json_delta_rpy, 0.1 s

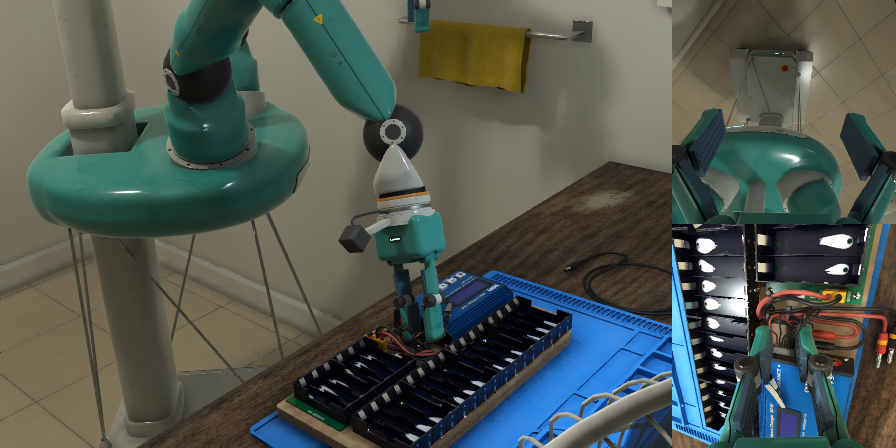R 363 -665 49, 9 -40 -91, -71 62 -34, 20. L 434 -63 290, 0 0 -100, 0 -100 0, 96. Camera 264 -1489 559, 0 91 -41, 100 -3 -6

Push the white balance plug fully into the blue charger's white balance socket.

{"right": {"position": {"x": 1.1, "y": 0.1, "z": -0.5}, "rotation": {"roll": 1.0, "pitch": -1.2, "yaw": 0.4}, "grip": 0.15}}
